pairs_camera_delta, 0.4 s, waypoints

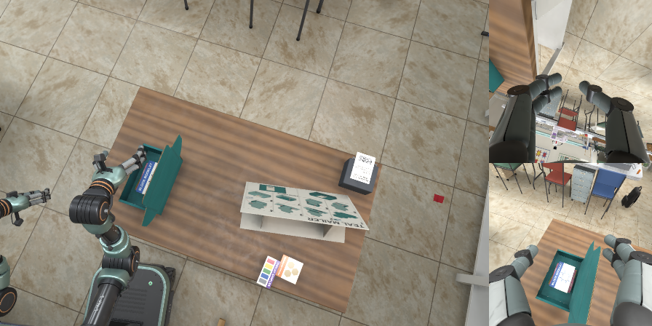R -365 -29 969, 5 -61 79, 99 -7 -11, 101, tips 0 -59 146, 12 58 147, -12 59 147. L -780 116 1239, 23 -23 95, -97 -2 23, 25, tips 0 22 145, 12 -21 146, -12 -20 146. Base. Camera 1327, -1 -24 -97

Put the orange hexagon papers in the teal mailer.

R: position x=+111 y=+30 z=+15 rotation rx=-8.9 ry=-13.1 rz=+17.7 thumb thumb_x=+0 thumb_y=+0 thumb_z=+0 index index_x=+0 index_y=+0 index_z=+0 middle middle_x=+0 middle_y=+0 middle_z=+0 | L: position x=+0 y=+0 z=+0 thumb thumb_x=+0 thumb_y=+0 thumb_z=+0 index index_x=+0 index_y=+0 index_z=+0 middle middle_x=+0 middle_y=+0 middle_z=+0
